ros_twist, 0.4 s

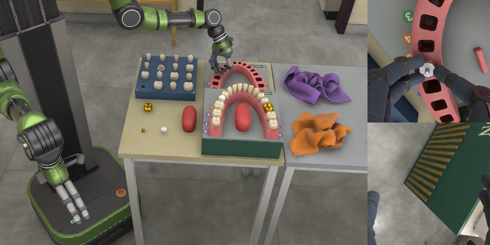R 618 -220 212, 53 0 -85, 85 0 53, 126, tips 0 -75 146, 12 74 147, -12 74 147. L 272 633 58, -1 0 -100, 97 26 -1, 10, tips 0 14 144, 12 -14 146, -12 -12 146. Base. Camera 1276 -369 1153, -55 44 -71, 62 79 1

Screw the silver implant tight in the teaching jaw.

right_twist: {linear: {x: 0.000, y: 0.000, z: 0.000}, angular: {x: 0.00, y: 0.00, z: 0.00}}
right_gripper: {position: 0.126}
right_thumb: {thumb_x: 0.000, thumb_y: 0.000, thumb_z: 0.000}
right_index: {index_x: 0.000, index_y: 0.000, index_z: 0.000}
right_middle: {middle_x: 0.000, middle_y: 0.000, middle_z: 0.000}
left_twist: {linear: {x: -0.002, y: -0.003, z: 0.002}, angular: {x: -0.01, y: 0.00, z: -2.03}}
left_gripper: {position: 0.000}
left_thumb: {thumb_x: 0.000, thumb_y: 0.000, thumb_z: 0.000}
left_index: {index_x: 0.000, index_y: 0.000, index_z: 0.000}
left_middle: {middle_x: 0.000, middle_y: 0.000, middle_z: 0.000}
cmd_vel: {linear: {x: 0.000, y: 0.000}, angular: {z: 0.000}}
